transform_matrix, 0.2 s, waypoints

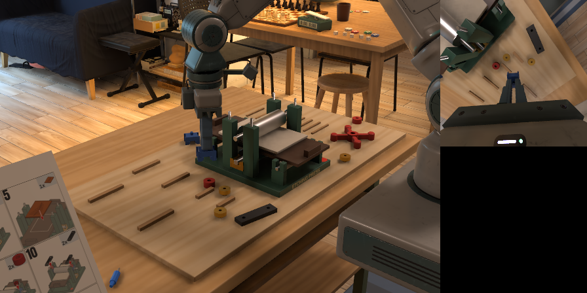R 485 203 149, 1 1 -100, -78 63 0, 7. Base. Camera -227 935 615, 61 -67 -42, -74 -67 -2
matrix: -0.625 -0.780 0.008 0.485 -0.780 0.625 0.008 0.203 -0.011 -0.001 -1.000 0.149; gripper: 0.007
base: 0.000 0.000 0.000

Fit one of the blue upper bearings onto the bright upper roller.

matrix: -0.826 -0.563 0.002 0.491 -0.563 0.826 0.001 0.160 -0.002 0.000 -1.000 0.183; gripper: 0.000
